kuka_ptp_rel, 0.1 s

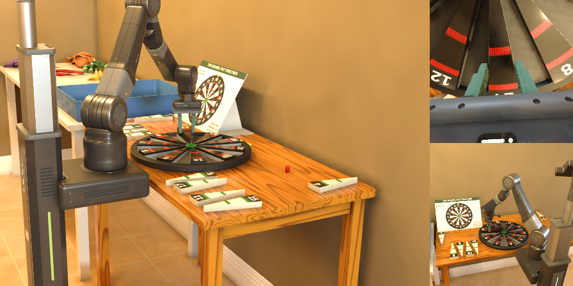R joints -39 44 89 0 47 147, 484 261 62, 0 0 -100, -95 31 0, 40. Torso joints 446. Base. Camera -553 -1919 700, 45 85 -28, 88 -47 2

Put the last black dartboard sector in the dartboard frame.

PTP_REL {A1 0.00, A2 0.06, A3 -0.08, A4 -0.01, A5 0.04, A6 0.01}
GRIP(30.1)
